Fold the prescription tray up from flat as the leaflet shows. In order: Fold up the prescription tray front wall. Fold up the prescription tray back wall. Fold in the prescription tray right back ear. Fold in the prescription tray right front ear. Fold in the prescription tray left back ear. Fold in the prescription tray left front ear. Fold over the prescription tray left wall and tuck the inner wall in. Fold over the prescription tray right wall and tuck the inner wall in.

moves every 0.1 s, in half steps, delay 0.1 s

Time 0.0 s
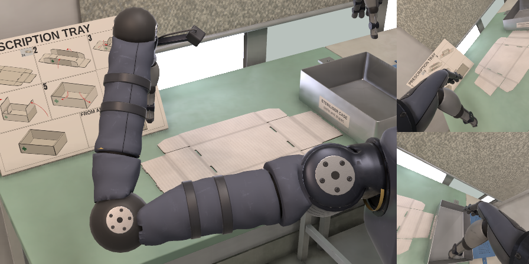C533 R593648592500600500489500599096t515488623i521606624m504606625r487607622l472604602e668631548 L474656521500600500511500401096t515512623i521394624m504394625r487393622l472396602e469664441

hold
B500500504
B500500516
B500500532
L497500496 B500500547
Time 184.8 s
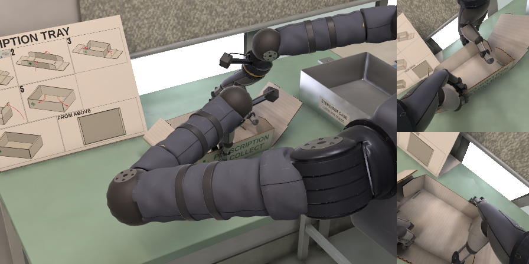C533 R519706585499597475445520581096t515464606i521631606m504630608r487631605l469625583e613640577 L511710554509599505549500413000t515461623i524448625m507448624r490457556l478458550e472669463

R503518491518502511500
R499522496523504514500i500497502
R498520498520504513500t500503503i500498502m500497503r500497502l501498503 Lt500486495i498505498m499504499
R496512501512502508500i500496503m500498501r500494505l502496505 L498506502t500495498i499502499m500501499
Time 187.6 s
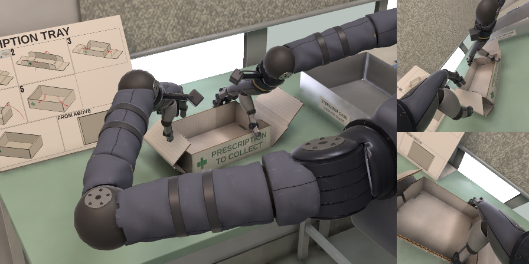C533 R520708583489599490446502584096t514464607i521626610m504628610r487626609l471620589e617641578 L485685545510596525473526408059t515490624i524416625m507416625r490460566l479461560e464656434

Ri500499501 L488514512518528489500i500497500m499497500
L486514514520530488500t500505500i500495500m499495500
L486516514520530488500i500497500m500497500
L488516514518528489500t500505500i500495500m500495500e509532531
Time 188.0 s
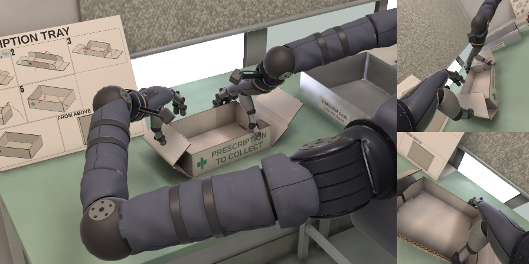C533 R520708583489599491446502584096t515464607i521626610m504628610r487626609l471620589e617641578 L483687548524591535457542420069t515495624i524411625m506411625r490460566l479461560e466663436

Ri500498501 L488514512518528489500
L488514512519528491500t500505500i500496500m500496500
L488516514519526491500i500497500m500497500
L494518511513520492500t501505500i500495500m500495500
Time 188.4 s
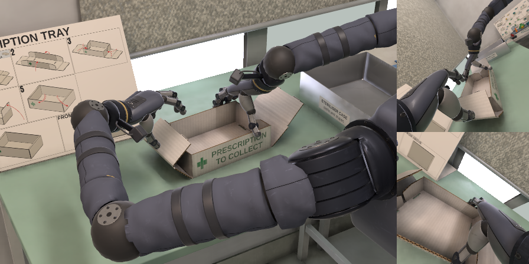C533 R520708583489599491446502584096t515464606i521626610m504628610r487626609l471620589e617641578 L481690551539583541446556438079t514500624i524406625m506406625r490460566l479461560e468671444

L499518506507512495500
L500512502504504497500i500498500
hold
hold
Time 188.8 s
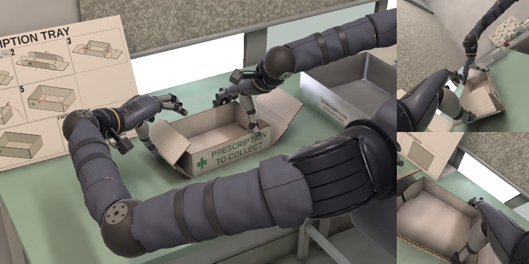C533 R520708583489599491446502584096t515464606i521626610m504628610r487625609l471620589e617641578 L481693552547578542443563448089t515505624i524401625m506401625r490460566l479461560e471674449

Rr501500500
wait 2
L496502503
L494504503
Rr499500500
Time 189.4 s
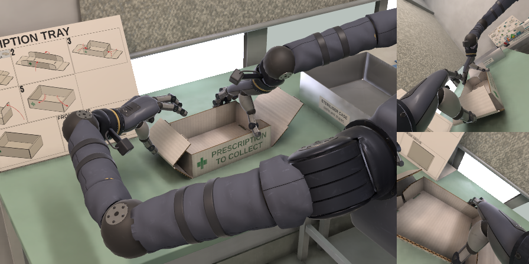C533 R520708583489599491446502584096t515464606i521626610m504628610r488626609l471620589e617641578 L480693552547578542443563448089t515505624i524401625m506401625r490460566l479461560e471674449

hold
hold
L498524502503504495500t500501500i500499500m500499500
L500546502507508491500
L505554505506508489500
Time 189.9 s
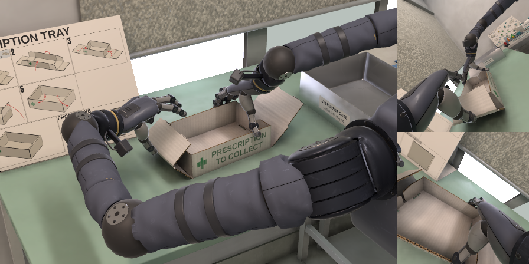C533 R520708583489599491446502584096t515464606i521626610m504628610r487626609l471620589e617641578 L480695552548577543443564449089t515505624i524401625m506401625r490460566l479461560e471675450

L510544509505506493500
L516526512504506497500
L523508516500506500500t500497500i500503500m500502500e505498515
L523496516497508505500t500493501i500503501m500503500r500500499l500500499
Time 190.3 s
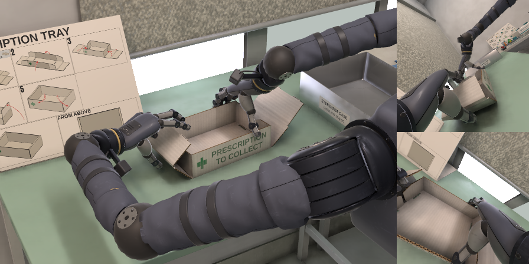C533 R520708583489599491446502584096t515464606i521626610m504628610r487626609l471620589e617641578 L483703553555572543444569455091t515506624i524400625m506400625r490460566l479461560e475681455

L523490514493510509500t500496500i500503500r500499500l501500500
L518490511491508510500t500494501i500502500m500502500r500500499
L516494510491506510500t500483501i499508501m500507500r500500498l500500498
Rt500503502 L512498508494504511500t501469500i499514501m500514499r500500497l500500497
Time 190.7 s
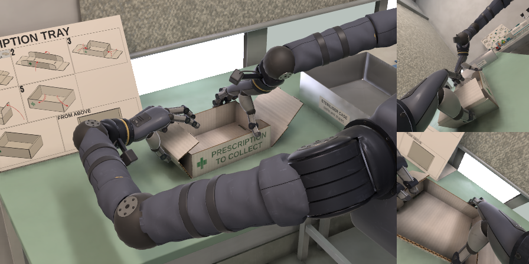C533 R520708583489599491446502584096t515464606i521626610m504628610r487626609l471620589e617641578 L488702556553576537438565456083t515502624i524404626m506403625r490460566l479461560e474678459

Rr500499501 L510500509494504511500t502466498i499516501m500515499r500500497l501500497
L510500509493502509500r500500497l501499497
L512500508493502509500t501487498i500503500m500503500l501500498
Rt501503503 L512502508492502512500t501495499i500498500m500499500r500500499l501500500
